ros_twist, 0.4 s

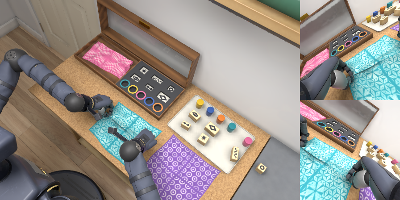R 447 -258 31, 0 14 -99, 100 -9 -2, 0, tips 8 47 121, 18 46 122, 6 43 73, -10 40 65, -21 39 59. L 472 -60 28, -3 -14 -99, -100 10 2, 0, tips 16 -43 122, 17 -57 124, 7 -45 63, -10 -43 56, -22 -42 51. Base. Camera 123 -504 1081, 43 27 -86, 57 -82 2

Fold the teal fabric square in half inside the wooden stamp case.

right_twist: {linear: {x: 0.000, y: 0.000, z: 0.010}, angular: {x: 0.00, y: 0.00, z: 0.00}}
right_gripper: {position: 0.000}
right_thumb: {thumb_x: 0.000, thumb_y: 0.000, thumb_z: 0.000}
right_index: {index_x: -0.001, index_y: 0.003, index_z: -0.001}
right_middle: {middle_x: 0.000, middle_y: 0.003, middle_z: 0.001}
right_ring: {ring_x: 0.000, ring_y: 0.001, ring_z: 0.003}
right_little: {little_x: 0.000, little_y: 0.000, little_z: 0.000}
left_twist: {linear: {x: 0.001, y: 0.001, z: 0.009}, angular: {x: 0.00, y: 0.00, z: 0.00}}
left_gripper: {position: 0.000}
left_thumb: {thumb_x: 0.000, thumb_y: -0.006, thumb_z: 0.000}
left_index: {index_x: 0.000, index_y: 0.004, index_z: -0.001}
left_middle: {middle_x: 0.000, middle_y: 0.000, middle_z: 0.000}
left_ring: {ring_x: 0.000, ring_y: 0.000, ring_z: 0.000}
left_little: {little_x: 0.000, little_y: 0.000, little_z: 0.000}
cmd_vel: {linear: {x: 0.000, y: 0.000}, angular: {z: 0.000}}
